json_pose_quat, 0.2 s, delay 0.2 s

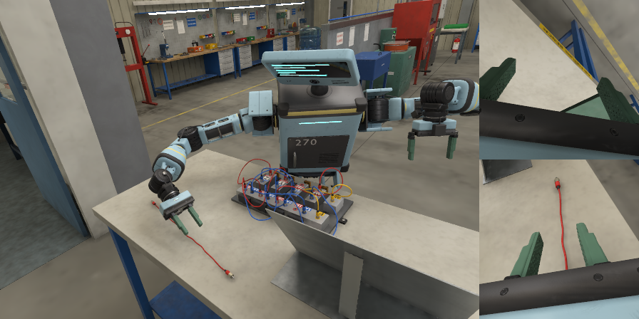R 581 -468 76, 56 63 -53, 75 -66 1, 46. L 372 336 208, 19 1 -98, 0 100 1, 110. Base. Camera 1287 -167 686, -88 -14 -45, -11 99 -10
{"right": {"position": [0.581, -0.468, 0.076], "rotation": [0.197, -0.797, -0.361, -0.443], "gripper": 0.046}, "left": {"position": [0.372, 0.336, 0.208], "rotation": [0.098, 0.000, 0.995, 0.003], "gripper": 0.110}, "base": [0.000, 0.000, 0.000]}

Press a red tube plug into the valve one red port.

{"right": {"position": [0.651, -0.395, 0.057], "rotation": [0.199, -0.793, -0.361, -0.449]}, "left": {"position": [0.372, 0.336, 0.207]}}
